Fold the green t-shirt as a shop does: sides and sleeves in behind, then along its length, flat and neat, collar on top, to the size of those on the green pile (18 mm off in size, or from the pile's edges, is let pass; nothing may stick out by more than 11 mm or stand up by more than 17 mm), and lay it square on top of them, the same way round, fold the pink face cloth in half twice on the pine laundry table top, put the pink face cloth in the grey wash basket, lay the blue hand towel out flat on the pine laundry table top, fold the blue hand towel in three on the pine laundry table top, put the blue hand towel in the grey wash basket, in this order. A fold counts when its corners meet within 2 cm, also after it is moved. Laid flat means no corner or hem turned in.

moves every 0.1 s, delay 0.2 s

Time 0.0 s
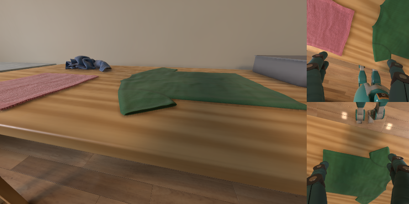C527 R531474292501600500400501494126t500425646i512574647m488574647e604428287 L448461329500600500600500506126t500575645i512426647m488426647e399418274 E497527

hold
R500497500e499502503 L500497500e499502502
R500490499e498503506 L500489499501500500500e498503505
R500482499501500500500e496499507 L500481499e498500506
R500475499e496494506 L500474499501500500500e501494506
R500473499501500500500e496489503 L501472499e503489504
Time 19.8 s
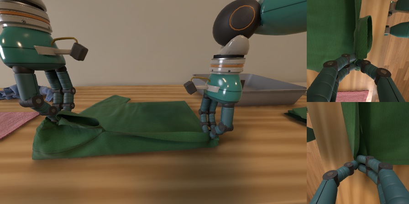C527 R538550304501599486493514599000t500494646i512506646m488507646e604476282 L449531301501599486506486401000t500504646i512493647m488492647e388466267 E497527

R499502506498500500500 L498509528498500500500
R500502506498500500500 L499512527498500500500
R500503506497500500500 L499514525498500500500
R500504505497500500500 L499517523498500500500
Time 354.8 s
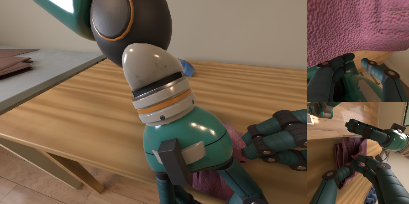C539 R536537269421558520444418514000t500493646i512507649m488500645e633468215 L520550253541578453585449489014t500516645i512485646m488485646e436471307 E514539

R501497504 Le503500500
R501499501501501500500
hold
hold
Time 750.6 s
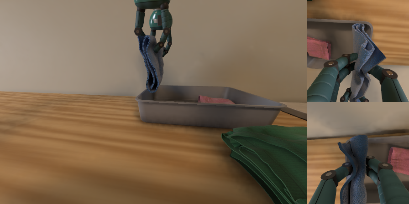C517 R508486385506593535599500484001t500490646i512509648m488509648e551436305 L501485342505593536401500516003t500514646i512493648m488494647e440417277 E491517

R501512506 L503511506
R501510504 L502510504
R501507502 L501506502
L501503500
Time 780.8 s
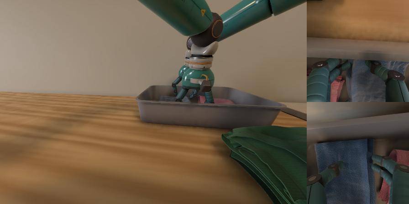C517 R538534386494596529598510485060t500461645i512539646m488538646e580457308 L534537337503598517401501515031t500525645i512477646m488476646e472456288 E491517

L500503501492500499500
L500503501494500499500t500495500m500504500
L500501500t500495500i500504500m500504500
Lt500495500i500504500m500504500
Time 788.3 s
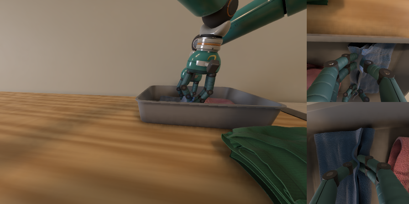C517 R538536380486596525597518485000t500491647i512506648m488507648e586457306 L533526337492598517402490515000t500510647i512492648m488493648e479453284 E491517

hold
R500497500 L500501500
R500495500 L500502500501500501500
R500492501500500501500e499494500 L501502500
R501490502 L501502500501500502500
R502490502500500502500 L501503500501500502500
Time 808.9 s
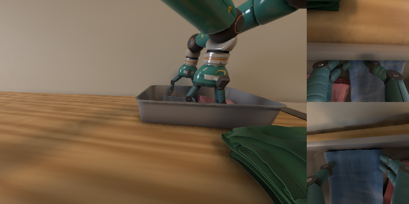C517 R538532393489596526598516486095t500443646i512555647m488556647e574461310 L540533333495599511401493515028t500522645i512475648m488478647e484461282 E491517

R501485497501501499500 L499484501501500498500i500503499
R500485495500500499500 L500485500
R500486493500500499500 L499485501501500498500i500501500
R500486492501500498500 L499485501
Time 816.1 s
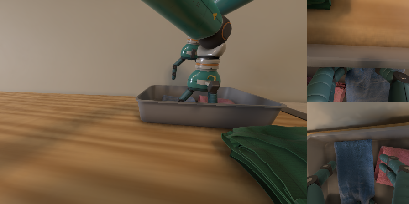C517 R538513383494596529598510485095t500443646i512555647m488556647e583445304 L536538334499599510401497515033t500537645i512487647m488487647e479461285 E491517

hold
hold
hold
hold
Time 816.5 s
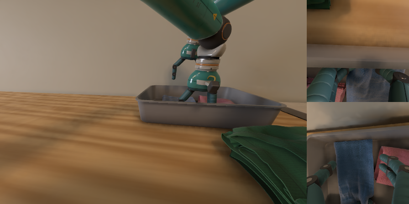C517 R538513383494596529598510485095t500443646i512555647m488556647e583445304 L536538334499599510401497515028t500537645i512492647m488492647e479461285 E491517

hold
L500500500
L500499500
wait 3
Li500495500m500495500
hold
hold
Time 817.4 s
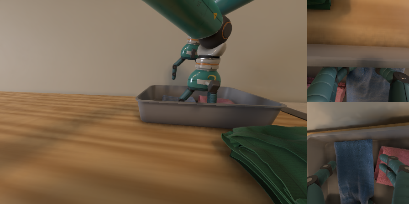C517 R538513383494596529598510485095t500443646i512555647m488556647e583445304 L536538334498599510401497515029t500537645i512492647m488491647e479461285 E491517

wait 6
Li500496499m500496499
hold
Li500495500m500495500
Li500493501m500493501
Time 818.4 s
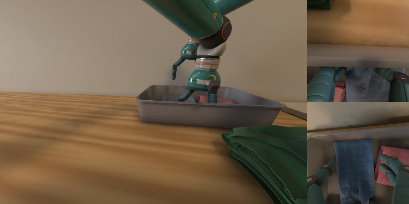C517 R538513383494596529598510485095t500443646i512555647m488556647e583445304 L536538334498599510401497515034t500537645i512487646m488486646e479461285 E491517

Li500493501m500493501
Li500493501m500493501
Li500493501m500493501
Li500493500m500493500
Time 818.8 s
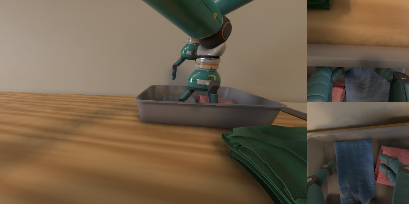C517 R538513383494596529598510485095t500443646i512555647m488556647e583445304 L536538334498599510401497515040t500537645i512480646m488480646e479461285 E491517

Li500493500m500493500
Li500493500m500493500
Li500492500m500493500
Li500493500m500494500
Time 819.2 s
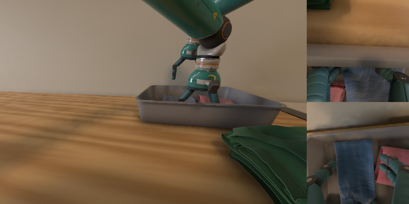C517 R538513383494596529598510485095t500443646i512555647m488556647e583445304 L536538334498599510401497515047t500537645i512474646m488473646e479461285 E491517

hold
L500498500
L500496500
L500492500
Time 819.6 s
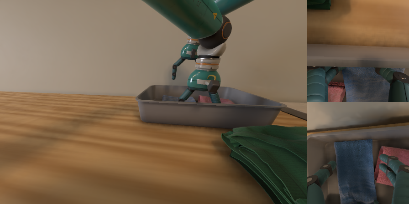C517 R538513383494596529598510485095t500443646i512555647m488556647e583445304 L536538334498599510401497515053t500537645i512467646m488467646e479461285 E491517

L500488500
L500486500501500500500
L499486500
L499484500501500499500
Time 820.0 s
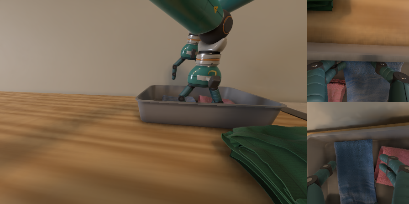C517 R538513383494596529598510485095t500443646i512555647m488556647e583445304 L536533334498599511401497515054t500537645i512466646m488466646e478457285 E491517

L498484500501500499500
L497485501
L497485500501500499500
L497484500
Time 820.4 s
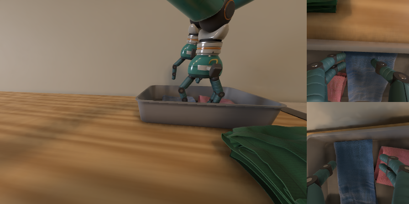C517 R538513383494596529598510485095t500443646i512555647m488556647e583445304 L536527334499599512401498515054t500537645i512466646m488466646e476452286 E491517

L496485500501500499500
L495486501
L495486501501500499500
L495486501
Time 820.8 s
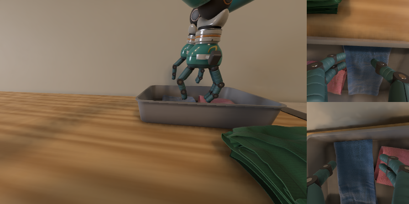C517 R538513383494596529598510485095t500443646i512555647m488556647e583445304 L534520334501599514401499515054t500537645i512466646m488466646e472447286 E491517

L495487501
L496490500
L497494500501500499500
L498497501
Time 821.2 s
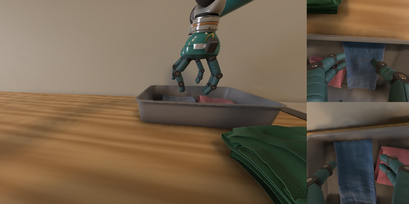C517 R538513383494596529598510485095t500443646i512555647m488556647e583445304 L532514334502599515401499515054t500537645i512466646m488466646e469443286 E491517

L499499500500500500500
hold
hold
L502502500500499500500
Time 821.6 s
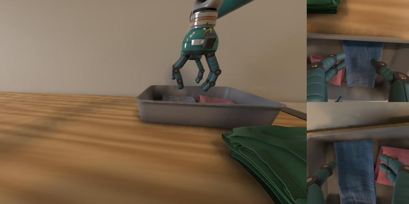C517 R538513383494596529598510485095t500443646i512555647m488556647e583445304 L531513334502599515401500515054t500537645i512466646m488466646e468442286 E491517

L503504500499499500500
L506508499499498500500
L508511499498497500500
L508514499498497501500
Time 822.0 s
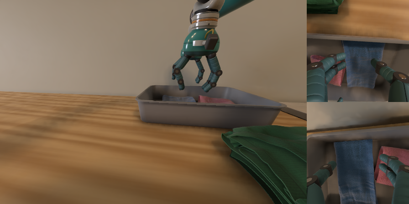C517 R538513383494596529598510485095t500443646i512555647m488556647e583445304 L533515334502599515401500513054t500537645i512466646m488466646e470444286 E491517

L506514499499497501500
L505514499499497500500
L505514499498497500500
L504515499
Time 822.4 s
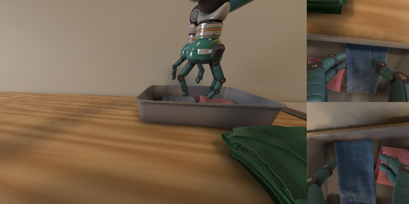C517 R538513383494596529598510485095t500443646i512555647m488556647e583445304 L536521334501599512400500508054t500537645i512466646m488466646e475449285 E491517

L503516499499499500500
L501517499
L501516499
L501513499
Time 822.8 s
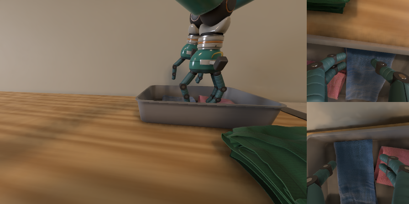C517 R538513383494596529598510485095t500443646i512555647m488556647e583445304 L537527333500600510400500506054t500537645i512466646m488466646e477454285 E491517

L500510499
L500506500
L500503500
L500503500
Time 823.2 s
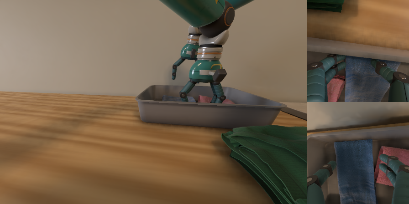C517 R538513383494596529598510485095t500443646i512555647m488556647e583445304 L537533333500600510400500506054t500537645i512466646m488466646e477457286 E491517

L500505500501500501500
L501506500
L501505500500500501500
L501505500
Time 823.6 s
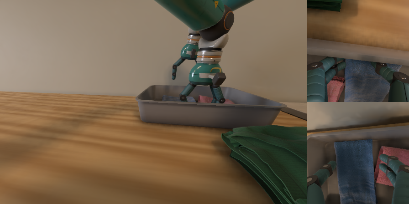C517 R538513383494596529598510485095t500443646i512555647m488556647e583445304 L537535333499599511400499506054t500537645i512466646m488466646e478458285 E491517

L501505499500500501500
L501505500
L501506500
L501505500
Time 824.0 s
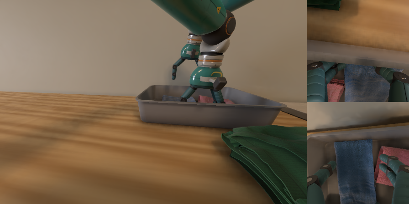C517 R538513383494596529598510485095t500443646i512555647m488556647e583445304 L538537333498599511400497506054t500537645i512466646m488466646e480460285 E491517

L501503500
hold
hold
hold
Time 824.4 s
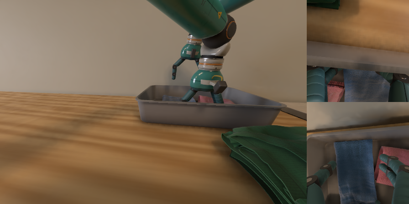C517 R538513383494596529598510485095t500443646i512555647m488556647e583445304 L538538333498599511400497506054t500537645i512466646m488466646e480461285 E491517

Li500504501m500504501
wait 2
Li500504501m500504501
Li500504501m500504501
L500501500i500504501m500504501
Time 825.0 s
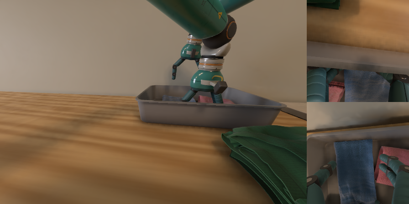C517 R538513383494596529598510485095t500443646i512555647m488556647e583445304 L538538333498599511400498506050t500537645i512470647m488470647e480461285 E491517

Li500504501m500505500
Li500505501m500506500
Li500505500m500506500
Li500506500m500506500
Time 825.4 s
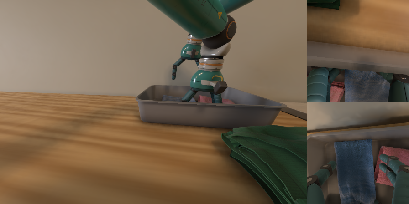C517 R538513383494596529598510485095t500443646i512555647m488556647e583445304 L538538333498599511400498506046t500537645i512474648m488474648e480461285 E491517

Li500506500m500506500
Li500506499m500507499
Li500506499m500507499
Li500507499m500507499
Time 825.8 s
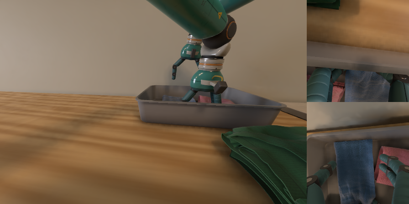C517 R538513383494596529598510485095t500443646i512555647m488556647e583445304 L538538333498599511400498506041t500537645i512480648m488480648e480461285 E491517

Lm500507499
Li500506499m500506499
hold
hold
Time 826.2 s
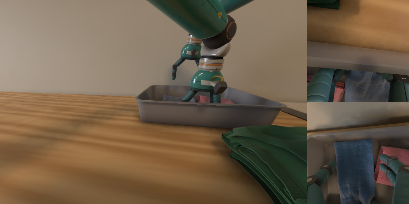C517 R538513383494596529598510485095t500443646i512555647m488556647e583445304 L538538333498599511400497506034t500537645i512486647m488487647e480461285 E491517

Li500502500
Li500495499m500496499
Li500496499
hold
Li500494501m500495500
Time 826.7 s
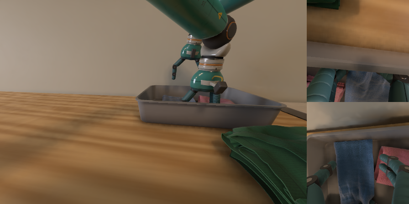C517 R538513383494596529598510485095t500443646i512555647m488556647e583445304 L538538333498599511400497506033t500537645i512487646m488487646e480461285 E491517

Li500493501m500494500
Lm500494500
Li500494500m500494500
Li500494500m500493500
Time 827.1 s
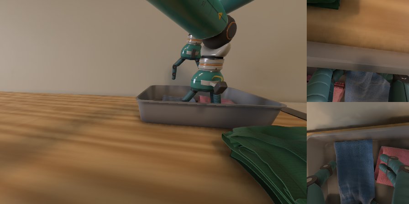C517 R538513383494596529598510485095t500443646i512555647m488556647e583445304 L538538333498599511400497506039t500537645i512481646m488482646e480461285 E491517

Li500493500m500493500
Li500493501m500493501
Li500493500m500492500
Li500493500m500492500
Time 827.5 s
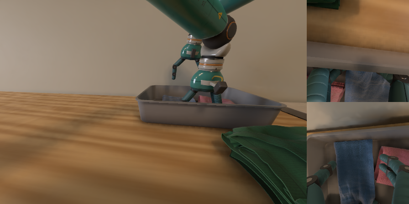C517 R538513383494596529598510485095t500443646i512555647m488556647e583445304 L538538333498599511400497506045t500537645i512475646m488475646e480461285 E491517

Li500494500
Lm500496500
hold
hold
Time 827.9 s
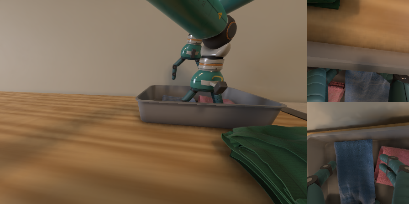C517 R538513383494596529598510485095t500443646i512555647m488556647e583445304 L538538333498599511400497506054t500537645i512467647m488466646e480461285 E491517

L500498500i500499500
L500495500
L500491500
L500488500
L500486500
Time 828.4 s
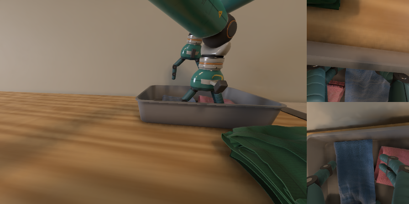C517 R538513383494596529598510485095t500443646i512555647m488556647e583445304 L538536333498599511400497506054t500537645i512466647m488466646e480460285 E491517

L500485500500501500500
L499484500501502500500
L498484501501502499500
L497485501501502499500
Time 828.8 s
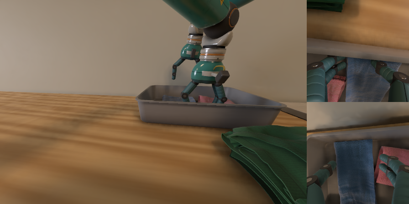C517 R538513383494596529598510485095t500443646i512555647m488556647e583445304 L538531333498599511400497507054t500537645i512466647m488466646e479455285 E491517

L496484501501502499500
L495485501501502499500
L495485501
L495485501501502500500
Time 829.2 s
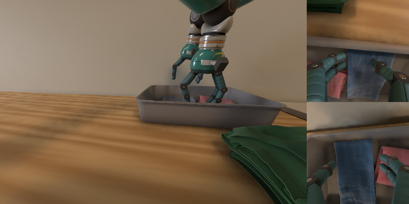C517 R538513383494596529598510485095t500443646i512555647m488556647e583445304 L537524333500599513401499510054t500537645i512466647m488466646e475450285 E491517

L494486501501502500500
L493487502501502499500
L493488502
L495491501500501500500
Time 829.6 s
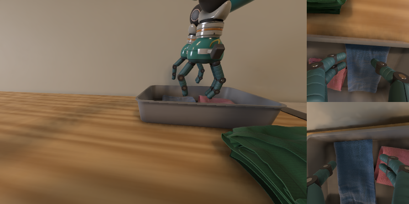C517 R538513383494596529598510485095t500443646i512555647m488556647e583445304 L534517334501599515401499513054t500537645i512466647m488466646e471445286 E491517

L497494501500501500500
L498497501
hold
L500500500
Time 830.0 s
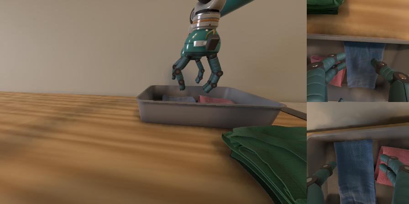C517 R538513383494596529598510485095t500443646i512555647m488556647e583445304 L532514334502599515401500515054t500537645i512466647m488466646e469443286 E491517

hold
Rt500498500i500502500m500502500 Lt500502500i500496500m500496500
R500497499t500490500i500511500m500511500 L499497499t500510500i500488500m500488500
R501493497t500485501i500514501m500514501 L497493499501500500500t500518500i500480500m500480500
R501488495 L494489499t500524500i500474500m500474500
R501484493i500510499m500510499 L492486498501500500500t500527500i500473500m500475500
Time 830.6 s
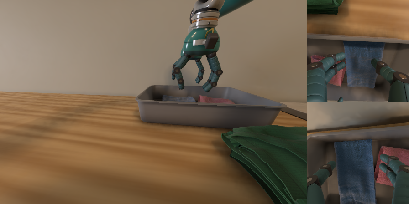C517 R538513382494596529598510485106t500438646i512561647m488561647e584444304 L532513334502599515401500515065t500542645i512460647m488460647e468442286 E491517

R502481490501500499500t500495499m500505499 L490482496502500499500t500523499m500481500
R503479488 L489479496t500514499i500488499m500489500
R502479486 L486479495502500500500i500494500m500492500
R501483484500501499500m500501500 L484483494502500500500i500496500
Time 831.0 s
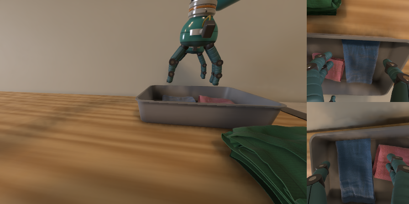C517 R539504378495595530598509485126t500426646i512574647m488573646e587440301 L527504333503598518401500515126t500574645i512430647m488430647e462435285 E491517

R501487482500503499500 L482487493502502500500i500498500
R501489481499505499500 L481491493501505500500e478485496
R502491481499507499500 L481492492500506500500
R501492480499507499500 L481493491500506500500
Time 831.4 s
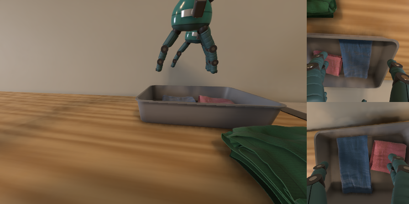C517 R540498370498595530598508481126t500425645i512574646m488574646e592435297 L520498330504598521402500519126t500575645i512426647m488426647e453428283 E491517

R500494479499506499500 L481495491500506500500
R501493479499506499500 L480494490500507500500
R500493478499506499500 L480494489500507500500
R500494477498506499500 L480495489500506500500
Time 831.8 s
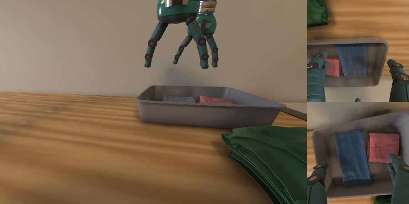C517 R541494361502596529596507471126t500425645i512574646m488574646e595431294 L511496326506597521404500528126t500575645i512426647m488426647e442424281 E491517

R500494476498506500500 L479496489500506500500
R500495475499507500500e505491491 L479496488500507499500
R500495475499507499500 L479496487500507499500
R499495474499506499500 L478496487500506500500
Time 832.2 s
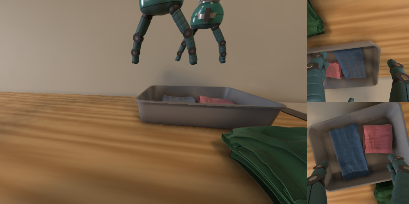C517 R541492352505596527593506463126t500425645i512574646m488574646e598428290 L503494321508597521407500536126t500575645i512426647m488426647e430422279 E491517

R499496474499506499500 L477496486501506500500
R499497473499506499500 L477497485500506500500
R498497472498506499500 L477498485500506500500
R498497472498506499500 L477498485500506500500
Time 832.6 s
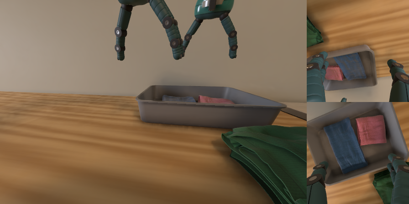C517 R541490341509596526589504454126t500425645i512574646m488574646e600425286 L494492315511597522411500545126t500575645i512426647m488426647e418420274 E491517

R498498471499506499500e503492492 L476498484500507500500
R498498470499506499500 L476499483500507500500
R498499471499506500500 L477499484500506500500e476500483
R498499474499506500500 L479499485500505500500
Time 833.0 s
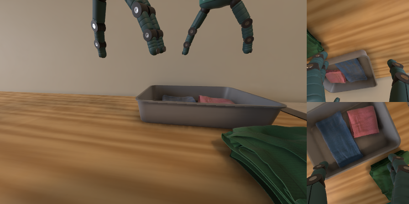C517 R540489328513596524584502446126t500425645i512574646m488574646e601423283 L483491308514597521416500554126t500575645i512426647m488426647e406421268 E491517

R498499478499505499500 L483499487500504500500
R498500481499503499500e501502501 L485500489500503500500
R499500485499502500500e502504502 L488501492500503500500
R500500490499502500500 L492500495
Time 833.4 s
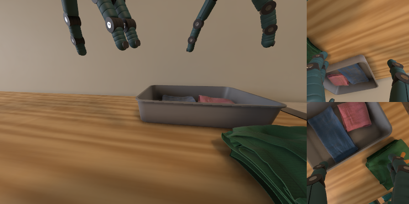C517 R539488317515596522580501440126t500425645i512574646m488574646e602422282 L475490302516597521420500560126t500575645i512426647m488426647e397422261 E491517

R500500494 L496500497500501500500
hold
hold
L500500500
